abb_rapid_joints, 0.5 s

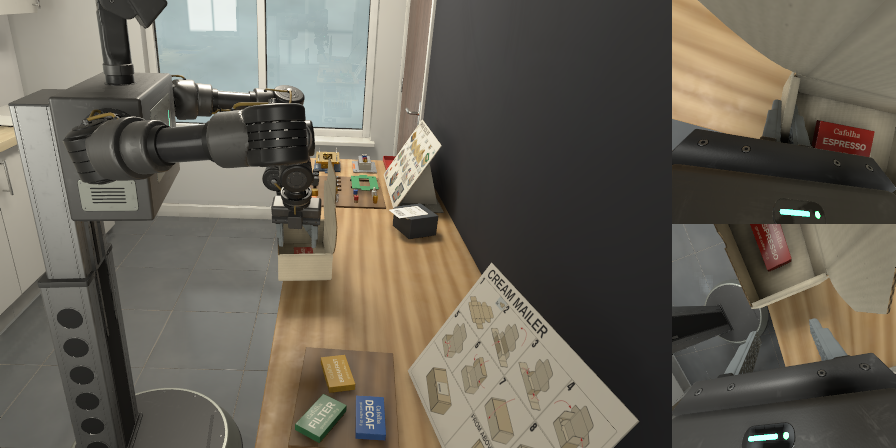R joints 105 31 -110 122 -57 2 -81, 452 -128 197, 4 28 -96, 99 -15 0, 69. L joints 87 18 -111 118 -77 -42 11, 508 143 92, 50 0 -87, 0 -100 0, 9. Torso joints 792. Base. Camera 397 -1235 746, 12 90 -41, 99 -11 4
T_ROB_R: MoveAbsJ [105.2,30.9,-109.8,122.5,-57.0,2.1,-80.6], vmax, fine, tool0;
T_ROB_R: g_MoveTo 68.8;
T_ROB_L: MoveAbsJ [87.1,18.4,-111.4,118.3,-77.2,-42.4,11.1], vmax, fine, tool0;
T_ROB_L: g_MoveTo 9.1;
Set_torso [791.9];
Set_base [0.0,0.0,0.0];

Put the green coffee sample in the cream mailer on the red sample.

T_ROB_R: MoveAbsJ [107.7,49.1,-114.1,126.1,-58.5,2.6,-87.6], vmax, fine, tool0;
T_ROB_R: g_MoveTo 72.8;
T_ROB_L: MoveAbsJ [87.1,18.5,-111.3,118.4,-77.1,-42.4,11.0], vmax, fine, tool0;
T_ROB_L: g_MoveTo 0.3;
Set_base [0.2,0.0,0.0];
